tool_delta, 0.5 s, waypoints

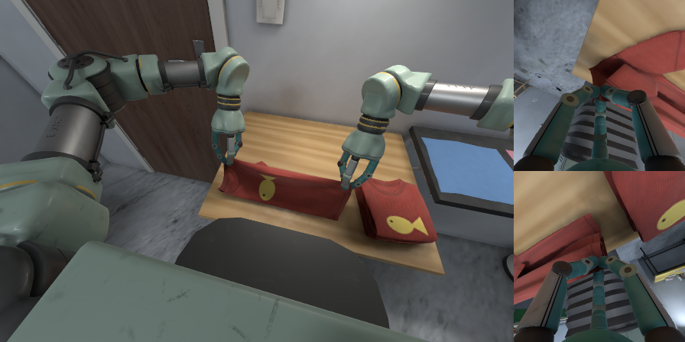R 248 428 270, -10 90 -41, 30 -37 -88, 2, tips 0 -10 146, 5 3 148, -11 5 147. L -89 428 359, -11 91 -41, 67 37 65, 2, tips 0 10 146, 4 -3 147, -11 -4 146. Base. Camera 1350, 0 81 59, 100 0 0

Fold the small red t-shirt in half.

R518470514500500500537t500529480i463479462m535481468 L517530514500500500533t500472481i466521464m534517471 B500500500
